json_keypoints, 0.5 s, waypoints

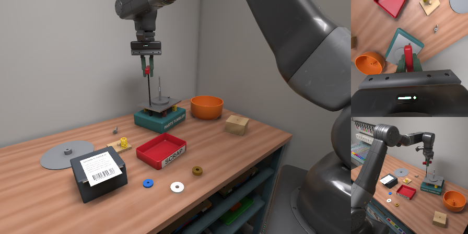R 694 -219 246, 0 -1 -100, 81 59 -1, 16. Base. Camera 183 348 402, 50 -76 -42, -83 -56 0
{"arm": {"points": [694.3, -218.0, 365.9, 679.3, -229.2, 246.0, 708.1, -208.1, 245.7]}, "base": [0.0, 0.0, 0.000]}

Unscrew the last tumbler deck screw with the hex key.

{"arm": {"points": [694.0, -218.1, 372.5, 687.1, -226.0, 252.6, 700.4, -210.7, 252.5]}, "base": [-0.1, 0.1, 0.000]}
